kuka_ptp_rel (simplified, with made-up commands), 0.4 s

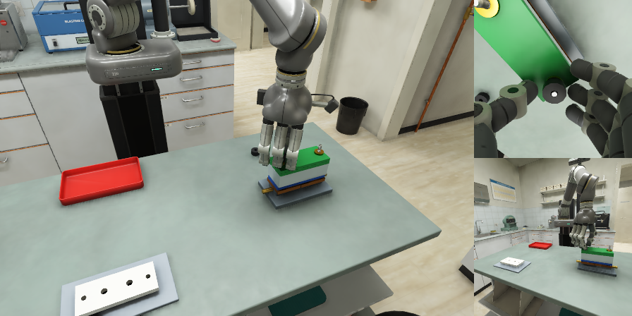R joints -40 45 -18 81 -3 67 38, 628 301 132, 0 0 -100, 79 -61 0, 34, tips 0 -30 176, 30 27 178, 0 28 178, -30 28 178. Torso joints 838. Base. Camera 1121 -7 545, -74 30 -60, 36 93 2

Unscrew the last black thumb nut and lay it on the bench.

PTP_REL {A1 -7.20, A2 2.56, A3 -11.47, A4 -0.38, A5 8.63, A6 2.72, A7 40.96}
GRIP(34.8)
